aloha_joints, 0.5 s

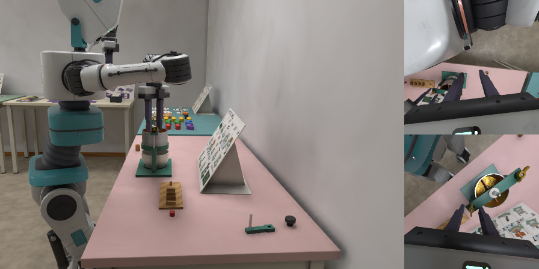R joints 100 38 -87 126 -79 92 -25, 329 -117 212, 0 0 -100, 91 41 0, 44. L joints 146 47 -89 130 146 -97 81, 207 161 387, 0 1 -100, 10 99 1, 46. Torso joints 384. Base. Camera -62 -1310 474, 45 87 -23, 89 -45 4
[2.540, 0.820, -1.555, 2.263, 2.547, -1.688, 1.405, 0.36, 1.740, 0.666, -1.521, 2.205, -1.372, 1.613, -0.444, 0.34, 0.384, 0.000, 0.000, 0.000]

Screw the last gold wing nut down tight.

[2.540, 0.819, -1.555, 2.263, 2.547, -1.688, 1.405, 0.36, 1.739, 0.666, -1.521, 2.205, -1.374, 1.612, -0.444, 0.06, 0.384, 0.000, 0.000, 0.000]
